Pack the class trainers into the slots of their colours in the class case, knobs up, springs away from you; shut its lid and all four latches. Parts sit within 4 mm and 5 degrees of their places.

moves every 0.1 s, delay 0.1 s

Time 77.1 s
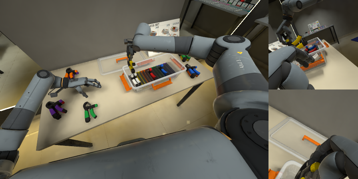C556 R499610391495599487464510593014t517531623i525561624m506563625r487542557e582549317 L431631323541591493419533452096t517510622i529396624m506396625r487460566e387594226

R522508496501495493500 L485526453497499521500
R513510492501498496500 L486524457497499520500
R506508493 L490517469499499514500
R502505495t503530487m500482491r500501499 L494511481499499509500
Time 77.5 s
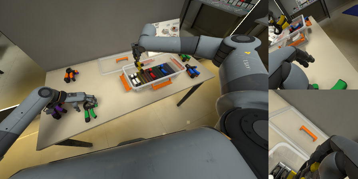C556 R508613389505599490458511590014t517531623i525561624m506563625r487542557e586549315 L424642303512599490414505449096t517510622i529396624m506396625r487460566e383585210

R500502497 L497505492
hold
L500500500
hold
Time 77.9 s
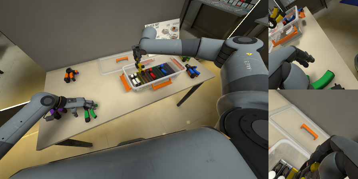C556 R509614388505599490459511590014t517531623i525561624m506563625r486543556e586549314 L423644300507599490414500449096t517510622i529396624m506396625r487460566e383584208

R499499500
hold
R501502499500499500500 L500504499t499491501i499507500m500504499
R502508497500497501500e503500499 L501512499
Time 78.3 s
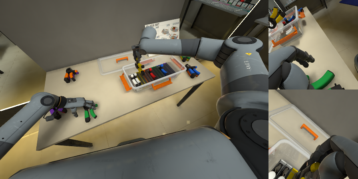C556 R509615388505599490458511590014t517531623i525561624m506563625r486543556e586549314 L423645300507599489414500449093t517508623i529398625m506397625r487460566e383584208

R503515495501496502500e506503496 L502520498t500492501m500505500
R503522493502496502500e507509496 L502526497t500494500i499505500m500506500
R503528492503498502500e507513495 L501527496t500495500i499507500m500506500
R503530493504499502500 L502523497t500495500m500505500
